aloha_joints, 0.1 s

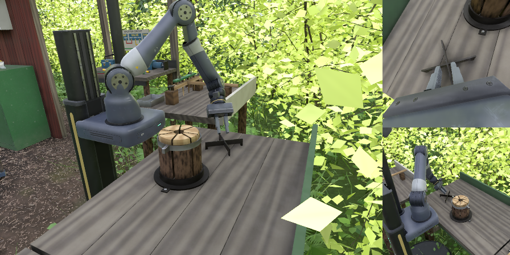R joints -46 54 96 -53 53 -39, 439 186 69, 38 -52 -76, -81 -59 1, 26. Torso joints 512. Base. Camera 808 -784 497, -44 82 -37, 89 46 -4
[-0.798, 0.944, 1.667, -0.919, 0.925, -0.680, 0.23, 0.512, 0.000, 0.000, 0.000]

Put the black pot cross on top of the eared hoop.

[-0.797, 0.965, 1.666, -0.932, 0.912, -0.662, 0.23, 0.512, 0.000, 0.000, 0.000]
